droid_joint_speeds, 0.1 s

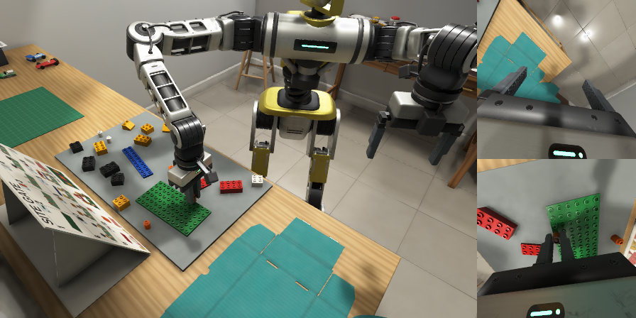R joints 99 52 -119 95 -86 68 -21, 463 -285 47, 0 0 -100, 88 -47 0, 14. L joints 114 30 -98 78 -70 98 -132, 499 157 286, 0 0 -100, 0 100 0, 110. Torso joints 386. Base. Camera 991 -116 661, -75 -7 -66, -13 99 3

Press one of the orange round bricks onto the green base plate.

[-0.07, 0.00, -0.01, -0.01, -0.05, -0.07, 0.01, 1.00, 0.00, 0.00, 0.00, 0.01, 0.00, 0.00, 0.00, 0.00, 0.000, 0.000, 0.000, 0.00]
